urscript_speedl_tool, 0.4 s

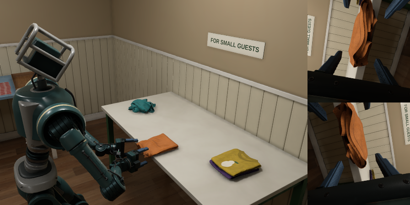R -48 862 1296, 72 8 69, 8 -100 4, 80. L -111 865 1395, 95 9 28, -8 100 -3, 80. Base. Camera 874, 0 38 92, 100 0 0

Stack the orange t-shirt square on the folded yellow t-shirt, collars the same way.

speedl(in_tool([-0.009, 0.002, 0.043, -0.02, 0.00, 0.00]), a=5) # right
rq_move(70) # right
speedl(in_tool([-0.011, -0.002, 0.041, 0.02, 0.01, 0.01]), a=5) # left
rq_move(69) # left
set_base([0.000, 0.000, 0.000])
